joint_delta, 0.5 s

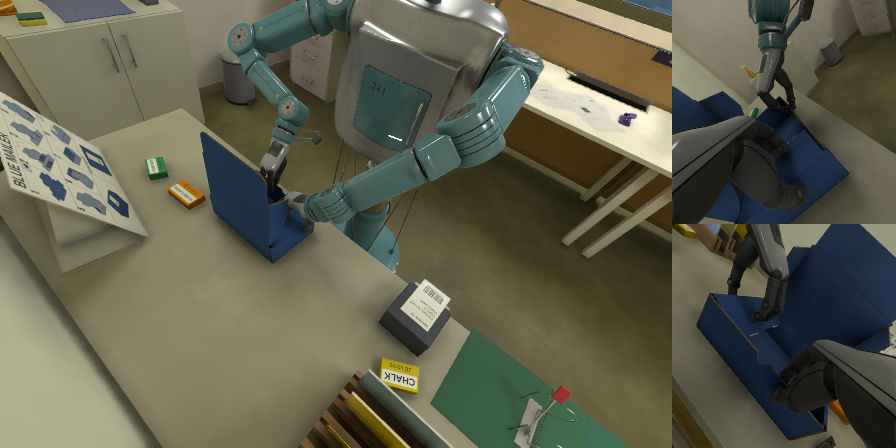R joints 48 54 -84 127 4 -69 81, 402 -184 58, 10 1 -99, 99 10 10, 0, tips 16 42 124, 21 54 125, 2 51 124. L joints 98 4 -139 70 3 27 82, 473 -37 74, 0 -10 -100, 9 99 -10, 53, tips 15 -13 124, 21 -81 125, 4 -80 125. Torso joints 334. Base. Camera 902 276 728, -58 -27 -77, -56 81 15

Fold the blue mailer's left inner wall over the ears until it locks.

R497496497488501506500500t504536478i499476487m503490495 L477473491456427506570501t500500500i500500500m500500500 B500500500
